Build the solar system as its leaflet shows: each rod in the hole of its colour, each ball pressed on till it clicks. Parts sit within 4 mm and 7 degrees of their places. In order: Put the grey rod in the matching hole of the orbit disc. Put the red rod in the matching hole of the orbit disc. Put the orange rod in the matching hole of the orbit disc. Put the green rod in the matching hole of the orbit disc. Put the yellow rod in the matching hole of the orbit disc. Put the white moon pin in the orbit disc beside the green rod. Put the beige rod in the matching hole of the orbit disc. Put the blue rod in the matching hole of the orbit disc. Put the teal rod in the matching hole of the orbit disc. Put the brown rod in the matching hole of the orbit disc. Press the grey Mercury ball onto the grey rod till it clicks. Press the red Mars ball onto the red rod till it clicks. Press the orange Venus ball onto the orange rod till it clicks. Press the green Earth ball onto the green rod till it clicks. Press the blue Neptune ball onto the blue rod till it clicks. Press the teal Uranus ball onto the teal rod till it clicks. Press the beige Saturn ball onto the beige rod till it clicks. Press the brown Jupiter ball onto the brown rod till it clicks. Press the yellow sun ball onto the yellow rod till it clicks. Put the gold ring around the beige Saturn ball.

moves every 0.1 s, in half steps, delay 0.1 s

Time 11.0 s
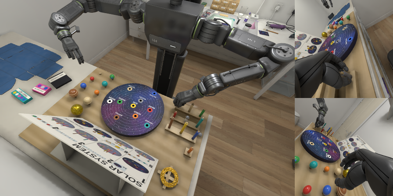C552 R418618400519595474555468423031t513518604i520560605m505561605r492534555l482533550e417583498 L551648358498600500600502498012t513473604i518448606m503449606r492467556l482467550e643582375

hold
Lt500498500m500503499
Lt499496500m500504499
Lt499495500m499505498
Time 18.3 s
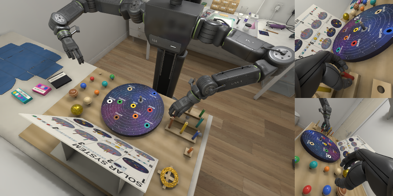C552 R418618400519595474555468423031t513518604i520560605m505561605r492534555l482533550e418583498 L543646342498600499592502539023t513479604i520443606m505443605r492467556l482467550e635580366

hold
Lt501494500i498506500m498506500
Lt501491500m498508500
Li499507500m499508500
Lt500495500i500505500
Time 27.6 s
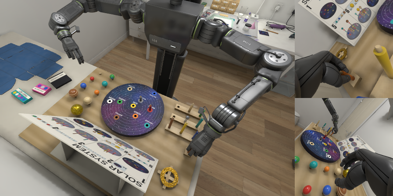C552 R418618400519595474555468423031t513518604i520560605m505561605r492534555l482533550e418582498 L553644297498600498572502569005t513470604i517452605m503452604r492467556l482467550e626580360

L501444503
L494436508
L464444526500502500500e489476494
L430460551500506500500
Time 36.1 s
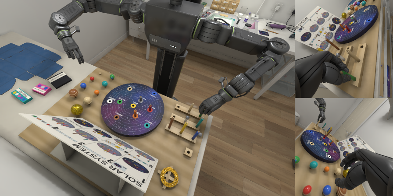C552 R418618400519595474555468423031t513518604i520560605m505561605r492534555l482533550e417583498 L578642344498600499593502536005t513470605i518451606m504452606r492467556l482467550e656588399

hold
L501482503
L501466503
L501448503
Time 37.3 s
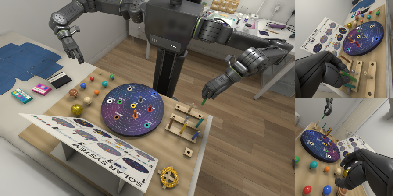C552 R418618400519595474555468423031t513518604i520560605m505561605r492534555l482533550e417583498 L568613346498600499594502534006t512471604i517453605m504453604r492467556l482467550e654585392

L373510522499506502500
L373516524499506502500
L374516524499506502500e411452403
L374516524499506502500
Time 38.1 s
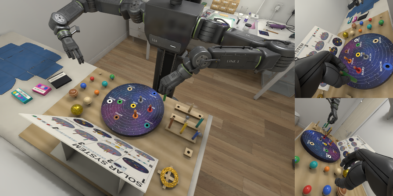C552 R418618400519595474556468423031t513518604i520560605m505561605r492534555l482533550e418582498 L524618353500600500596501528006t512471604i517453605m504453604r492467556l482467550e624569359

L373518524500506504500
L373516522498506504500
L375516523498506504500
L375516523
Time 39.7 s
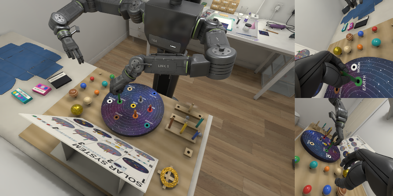C552 R418618400519595474555467423031t513518604i520560605m505561605r492534555l482533550e418582498 L471633362498600500598502521006t512471604i517453605m504453604r492467556l482467550e567572349

L501522503
L501520503
L503520499
L504520497
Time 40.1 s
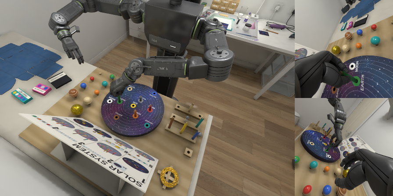C552 R418618400519595474555467423031t513518604i520560605m505561605r492534555l482533550e418582498 L471637362498600500598502521006t512471604i517453605m504453604r492467556l482467550e566574349

L504522497
L504522497
hold
hold
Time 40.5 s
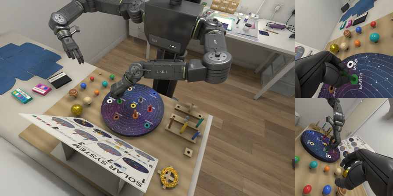C552 R418618400519595474555467423031t513518604i520560605m505561605r492534555l482533550e418582498 L471641361498600500598502521006t512471604i517453605m504452604r492467556l482467550e566577349

hold
L502500501t499498500i500499500m500500501
Lt500499500i500500501
Lt500501500i500499500m500500499
L502496501t500501500m500499499
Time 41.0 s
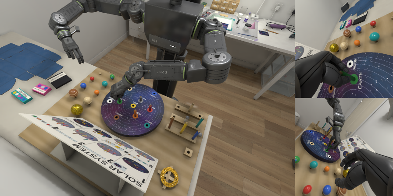C552 R418618400519595474555467423031t513518604i520560605m505561605r492534555l482533550e418582498 L471641361498600500598502521007t512472604i517452606m504451605r492467556l482467550e566578349

L502474501t500502499i500498499m500498499
L504448502t500502500i500497500m500497500
L507422499t500505500i500493500m500495500e510450503
L516412495500498500500i501494500m501495501
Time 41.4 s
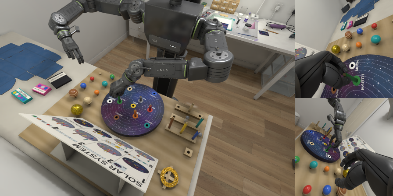C552 R418618400519595474555467423031t513518604i520560605m505561605r492534555l482533550e418582498 L471636361498600500598502521012t512474604i517450605m504449604r492467556l482467550e566576349

L549426476500492500500i502495500m501495501
L583452458500486500500t501502500m501497501
L611474443500482500500m501498501
L621486437502480501500e618492499
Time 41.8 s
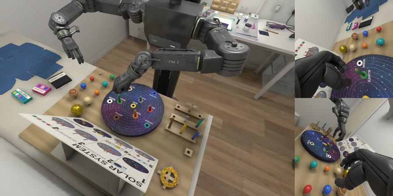C552 R418618400519595474555467423031t513518604i520560605m505561605r492534555l482533550e418582498 L480624356498600499596503526022t512478604i519444605m505444605r492467556l482467550e574568348

L624490436501480498500
L624492436501480498500i501499500
L623492438501480498500
L624494436501480498500
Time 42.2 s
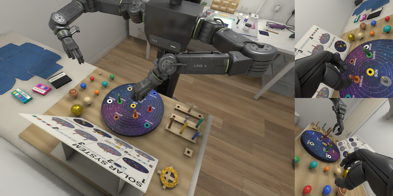C552 R418618400519595474555467423031t513518604i520560605m505561605r492534555l482533550e418582498 L501622345497600499593503538023t513478604i520443605m505443605r492467556l482467550e596567349

L624494436501480498500e610506535
L624494436501478498500
L624494436501478498500
L624494436501478498500
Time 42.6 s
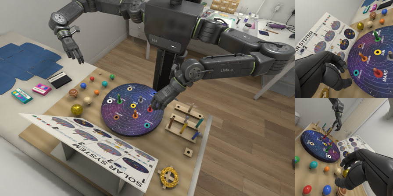C552 R418618400519595474555467423031t513518604i520560605m505561605r492534555l482533550e418582498 L522621334497600499587503549023t513478604i520443605m505443605r492467556l482467550e615569354

L624494436498480499500
L617496440498480499500
L595510453498484499500
L564522468501490498500
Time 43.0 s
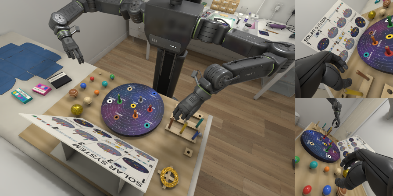C552 R418618400519595474555467423031t513518604i520560605m505561605r492534555l482533550e418582498 L542620323497600499581503559023t513478604i520443605m505443605r492467556l482467550e631573363

L533522484501494498500
hold
hold
hold
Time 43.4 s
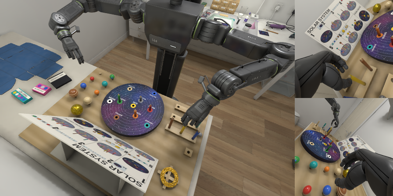C552 R418618400519595474555468423031t513518604i520560605m505561605r492534555l482533550e418582498 L548623319498600499578502562023t513478604i520443605m505443605r492467556l482467550e635576367

hold
L503518504
L501538503
L501548503e494506495
L502542501e496504495
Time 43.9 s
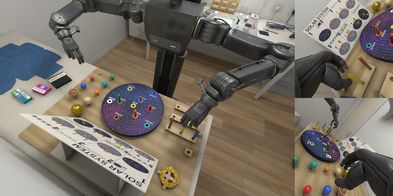C552 R418618400519595474555468423031t513518604i520560605m505561605r492534555l482533550e418582498 L548627320498600499578502562023t513478604i520443605m505443605r492467556l482467550e635576367

L502526501
hold
hold
hold
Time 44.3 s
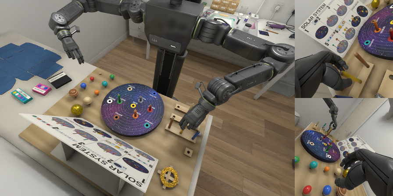C552 R418618400519595474555468423031t513518604i520560605m505561605r492534555l482533550e418582498 L548632320498600499578502562023t513478604i520443605m505443605r492467556l482467550e635577366

Lt500494500i497506500m498506500
Lt501491500i498506500m498508500
Li498506500m499508500
Li500506500
hold
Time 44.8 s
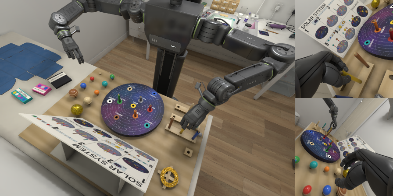C552 R418618400519595474555468423031t513518604i520560605m505561605r492534555l482533550e418582498 L548632320498600499578502562009t514471604i518449605m504451606r492467556l482467550e635577366

Lt499498500m500503499
Lt499496500
Lt499495500i499502500m499504498
Lt499494499
Lt499493499i498503500m500505498
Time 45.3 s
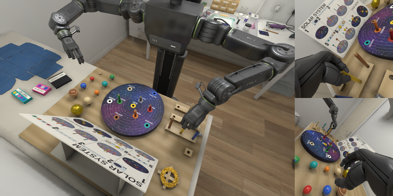C552 R418618400519595474555468423031t513518604i520560605m505561605r492534555l482533550e418582498 L548632320498600499578502562006t513470605i518452605m503452606r492467556l482467550e635577366

Lt499493498m501505498
hold
hold
L501482503t498500498i503497500m501500500
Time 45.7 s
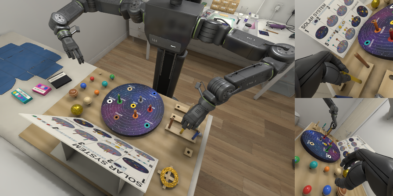C552 R418618400519595474555468423031t513518604i520560605m505561605r492534555l482533550e418582498 L548632320498600499578502562005t513469605i516452606m503452605r492467556l482467550e635577366

L501464503t498500497i504494500m502501499
L502444501t498499497
L502428501t499497497i501500499
L502406501t500495499i499504499m499503498
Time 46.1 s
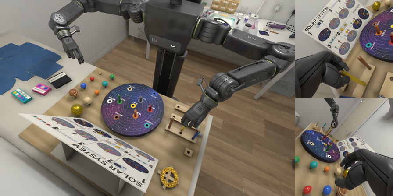C552 R418618400519595474555468423031t513518604i520560605m505561605r492534555l482533550e418582498 L548626320498600499578502562010t511471603i520447606m505451605r492467556l482467550e635576366

L501384503i498505499m498505498
L497372505e488462496
L485374512500502500500e481454492
L456408529500506500500
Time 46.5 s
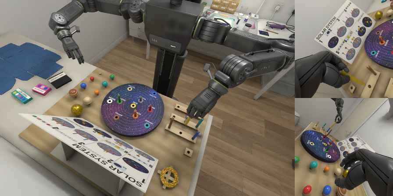C552 R418618400519595474555468423031t513518604i520560605m505561605r492534555l482533550e418582498 L548606320498600499578502562006t512470603i518451605m502452605r492467556l482467550e635572367

L425450549500508500500
L402494562500510500500
L394522569500510500500
L391536570500510500500e427478459
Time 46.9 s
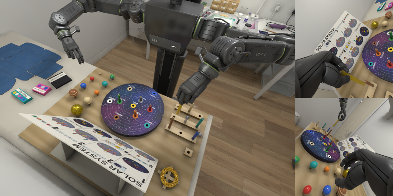C552 R418618400519595474555468423031t513518604i520560605m505561605r492534555l482533550e418582498 L535598328498600499581502559006t512470603i518451605m502452605r492467556l482467550e628565363

L393540570500512500500e417476461
L393540570499512502500e409478463
L393540570499512502500
L391540570499510502500
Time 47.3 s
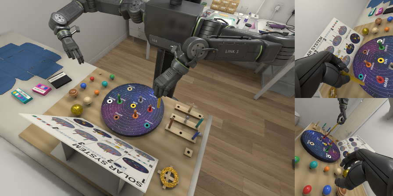C552 R418618400519595474555468423031t513518604i520560605m505561605r492534555l482533550e418582498 L516605340499600499585502553006t512470603i518451605m502452605r492467556l482467550e614561356

L392542568501510503500
L398548566501510503500e388502477
L407556562499510502500
L434562544499508502500
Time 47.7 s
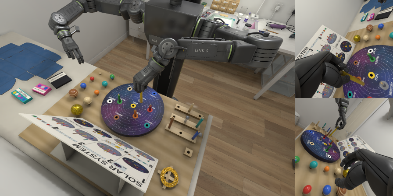C552 R418618400519595474555468423031t513518604i520560605m505561605r492534555l482533550e418582498 L497613351499600499588502548006t512470603i518451605m502452605r492467556l482467550e595560350

L464562526
L488544510
hold
L504506502
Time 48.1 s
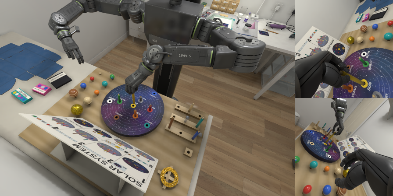C552 R418618400519595474555468423031t513518604i520560605m505561605r492534555l482533550e418582498 L489622356499600499589502545006t512470603i518451605m502452605r492467556l482467550e584563349

hold
hold
L497510496
L495518493
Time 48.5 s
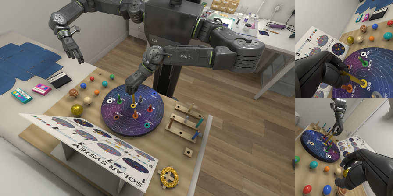C552 R418618400519595474555467423031t513518604i520560605m505561605r492534555l482533550e418582498 L489622356498600498589502545006t512470603i518451605m502452605r492467556l482467550e584564348

L495522493
L499520497
L504520502
L509520505
